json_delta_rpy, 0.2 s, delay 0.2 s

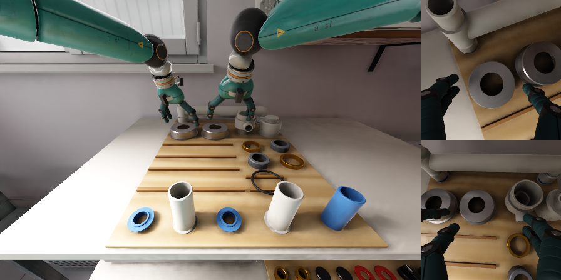R 641 -63 107, 50 4 -87, 9 -100 1, 112, tips 0 -65 146, 12 64 147, -12 64 147. L 700 110 69, 34 -15 -93, -42 -91 0, 112, tips 0 65 145, 12 -64 147, -12 -64 147. Base. Head 0 30. Camera 198 0 269, 87 0 -50, 0 -100 0

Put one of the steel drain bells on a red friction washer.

{"right": {"position": {"x": -0.1, "y": 0.1, "z": 0.3}}, "left": {"position": {"x": -0.2, "y": 0.7, "z": -12.5}, "rotation": {"roll": 0.5, "pitch": -0.1, "yaw": 0.0}}}
